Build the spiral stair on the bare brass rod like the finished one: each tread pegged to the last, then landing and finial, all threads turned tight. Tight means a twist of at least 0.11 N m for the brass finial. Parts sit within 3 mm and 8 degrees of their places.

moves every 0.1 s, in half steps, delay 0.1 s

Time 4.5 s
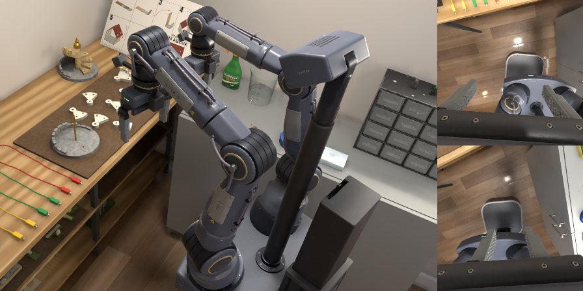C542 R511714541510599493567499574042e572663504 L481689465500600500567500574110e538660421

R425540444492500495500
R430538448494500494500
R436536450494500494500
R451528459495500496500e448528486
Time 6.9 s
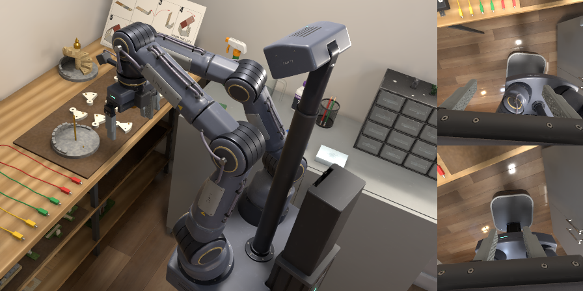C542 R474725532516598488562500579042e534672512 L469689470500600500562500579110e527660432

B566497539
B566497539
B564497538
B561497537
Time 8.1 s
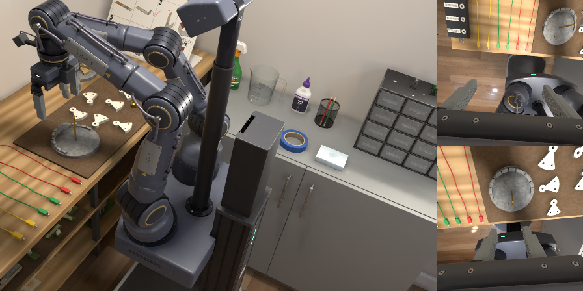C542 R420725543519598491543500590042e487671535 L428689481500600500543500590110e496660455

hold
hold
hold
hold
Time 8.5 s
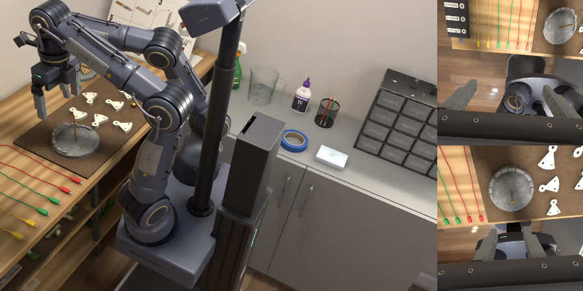C542 R420725543519598491543500590042e486672535 L428689481500600500543500590110e495660455

R511512510499498498500
R520528523498498497500
R533546536497496495500
R542560545497494495500
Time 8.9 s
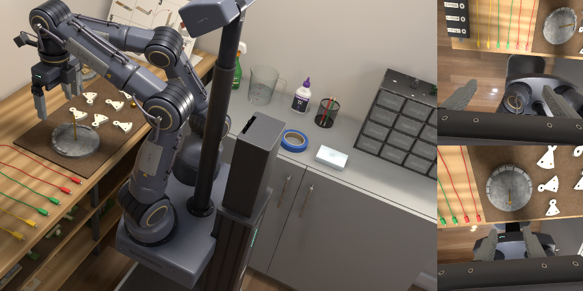C542 R422730546521597490542500591042e488670537 L428689481500600500543500590110e495660455

R547568549498494492500
R550572554498494492500
R550574554498492492500
R551574556498492492500e491502517
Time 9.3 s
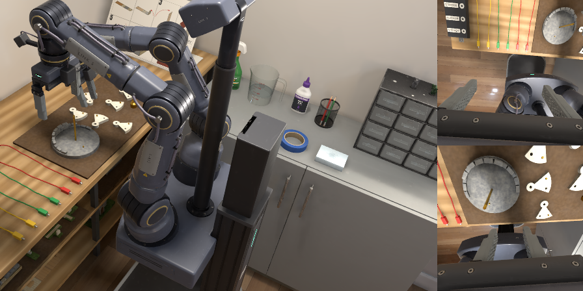C542 R432745557526596489538500593042e489669542 L428689481500600500543500590110e495660455

R550572554497494490500e486506515
R548572553497494490500e482510520
R548570553498494492500e478510522
R543562546499494494500e479512519
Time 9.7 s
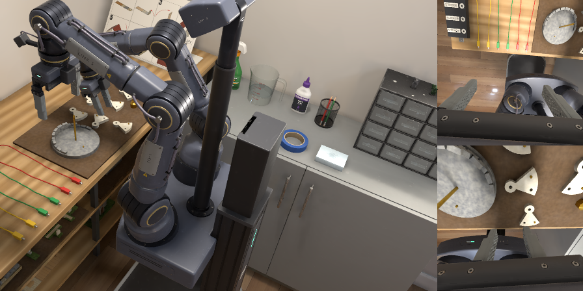C542 R442761568533593488533500594042e486671546 L428689481500600500543500590110e495660455

R536548537497494495500e480510517
R525536527498496497500e484510512
R513516513e491504505
Re497502502
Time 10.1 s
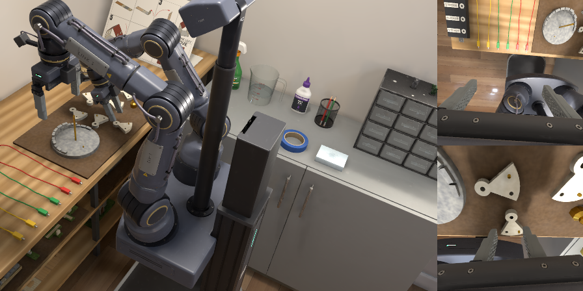C542 R449770575537592488530501595042e483672548 L428689481500600500543500590110e495660455

R502498499
hold
R500502500
R498516501
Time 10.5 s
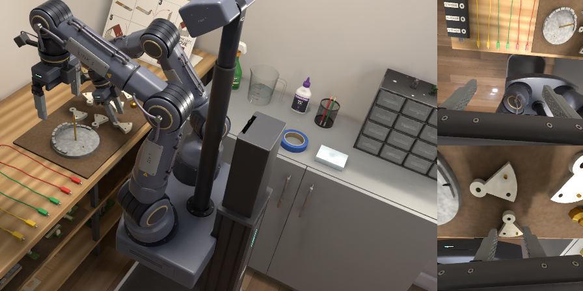C542 R449770575537592488530500595042e482672548 L428689481500600500543500590110e495660455

R497532499
R499538498
R499536498
R500522500
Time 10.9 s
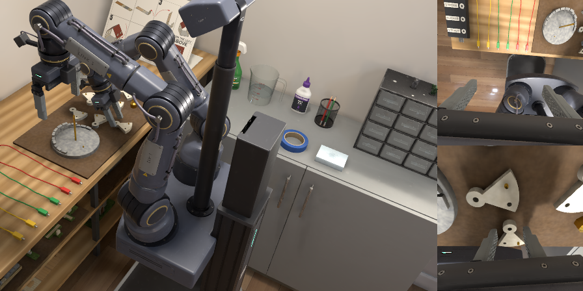C542 R448778575537592488530500595042e478675549 L428689481500600500543500590110e495660455

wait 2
R502498499500500500460
R502498499500500500460
R502498499500500500460
hold
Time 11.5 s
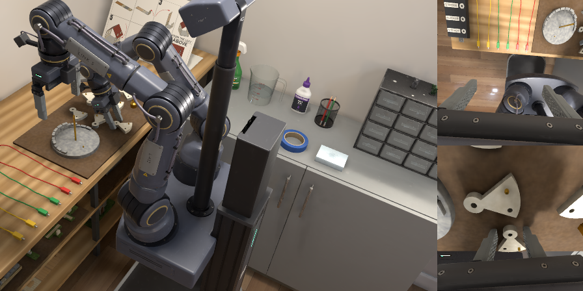C542 R448779575537592488530500595042e478676549 L428689481500600500543500590110e495660455

R503498501500500500463
hold
R502496499
R502476499
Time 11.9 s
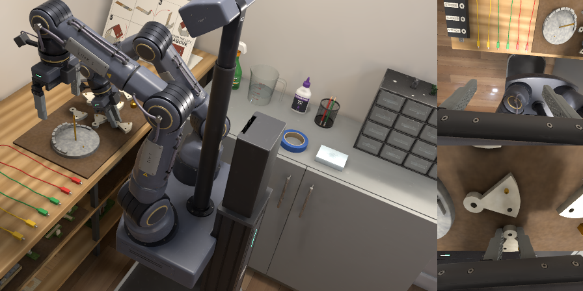C542 R448779575537592488530500595022e478676549 L428689481500600500543500590110e495660455

R502452499500502500500
R502422499500504500500
R502400499500506500500
R496390493500506500500e545476494
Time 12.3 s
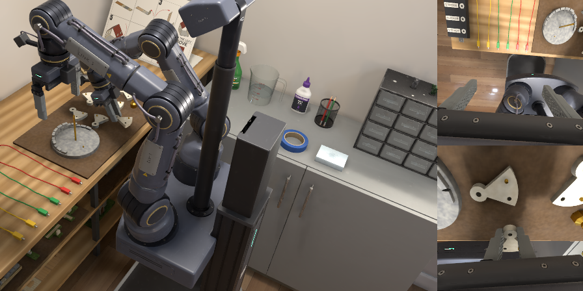C542 R448767575537592487532500595022e486670549 L428689481500600500543500590110e495660455

R485390483500506500500
R463408461500506500500
R444434440499508498500
R429464423499508498500
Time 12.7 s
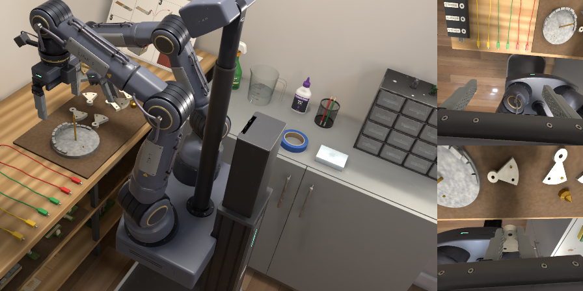C542 R442746570535592486536501593022e489669546 L428689481500600500543500590110e495660455

R425488419500506500500
R422498418500506500500e444538463
R428504424500506500500e445542465
R444514440
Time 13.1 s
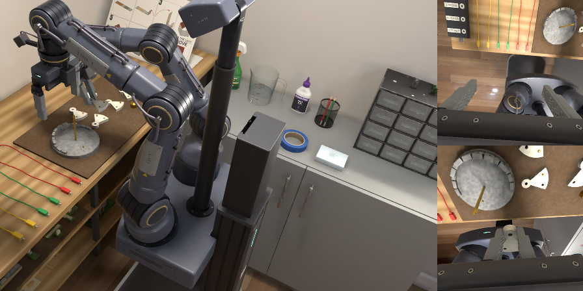C542 R426743553536592484541500591022e478677539 L428689481500600500543500590110e495660455

R466520462498504501500
R484514481
hold
hold
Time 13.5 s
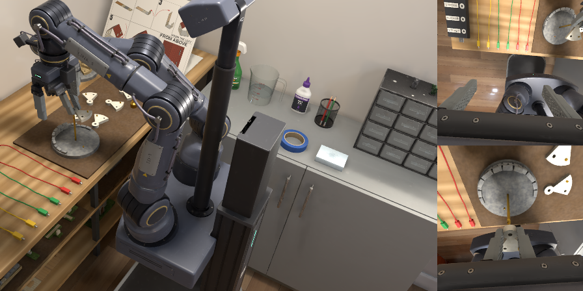C542 R419746546535592483543500590022e474680538 L428689481500600500543500590110e495660455

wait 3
R503498501
hold
hold
R501506502
R501516502500502500500
R503522501
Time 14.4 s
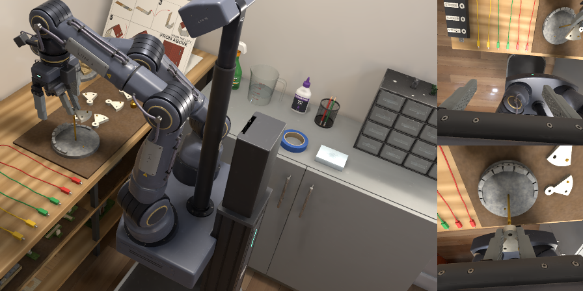C542 R419747546535592483543500590022e473680538 L428689481500600500543500590110e495660455

R502528499
R502544499
R502562499
R503574501e481520488
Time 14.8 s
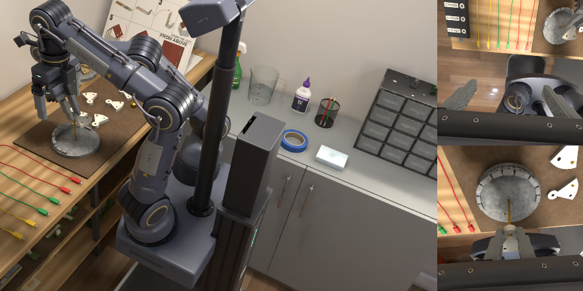C542 R419755546535592483544500590022e471682537 L428689481500600500543500590110e495660455

R503578501
R503566501
R503554501
R501534502
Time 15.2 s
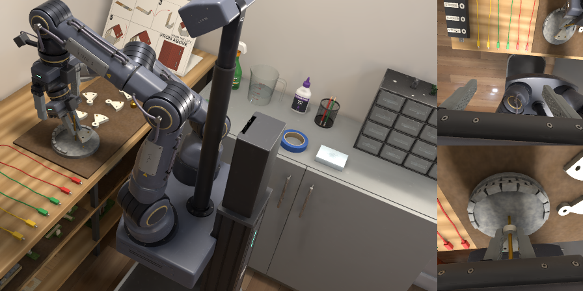C542 R419770546535592483544500590022e467686536 L428689481500600500543500590110e495660455

R502520499
R502512499
R502510499
R503506501
